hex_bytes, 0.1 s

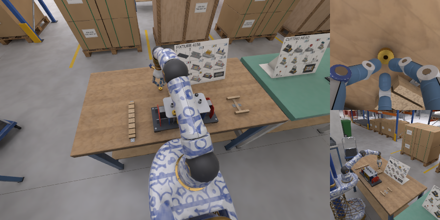R -37 654 665, 0 100 0, 96 0 27, 14, tips 0 -15 147, 13 7 147, -13 7 147. Base. Camera 714, 0 83 55, 100 0 0

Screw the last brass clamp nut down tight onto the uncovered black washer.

7FF8007F58007FF763D9F8007C27FA82C8187FF7CA8217FF800800800
